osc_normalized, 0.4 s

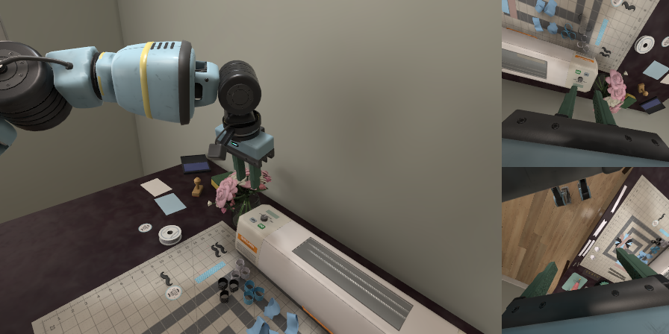R 360 61 1188, 0 0 -100, 0 100 0, 110. L 586 589 1025, 13 21 -97, -77 64 4, 31. Camera 586 92 1333, 1 87 -49, 100 3 6

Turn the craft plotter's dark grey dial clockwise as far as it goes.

[0.000, 0.000, 0.000, 0.000, 0.000, 0.000, -1.00, 0.239, 0.180, -0.437, 0.060, -0.086, 0.361, 0.44]
